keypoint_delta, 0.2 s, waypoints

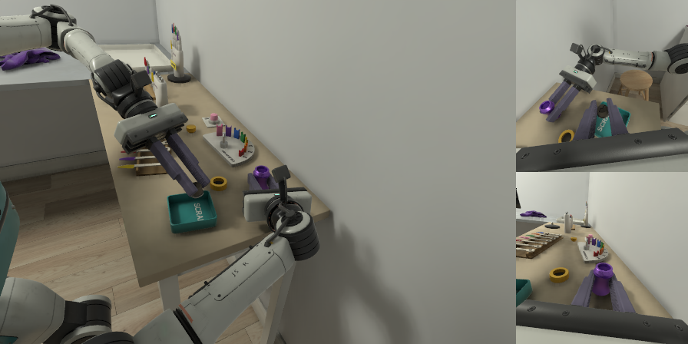R 44 416 553, -20 29 94, 98 0 21, 32. L -85 355 437, 67 57 -47, -58 1 -82, 23. Base. Camera 437, 6 58 81, 100 -10 0

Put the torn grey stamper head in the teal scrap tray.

R500500500532500507469500494 L495518498495501495493502486 B500500500
